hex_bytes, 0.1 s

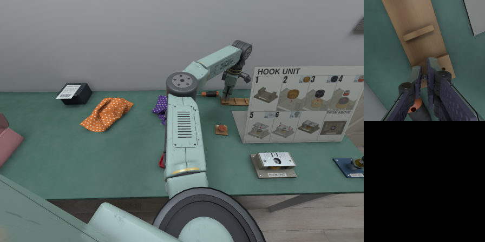R 247 509 610, 0 100 0, -41 0 -91, 7. Base. Head 22 50. Camera 1324, 0 77 64, 100 0 0

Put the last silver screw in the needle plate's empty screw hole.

7FE81D78D8008007C7F24800800800800800
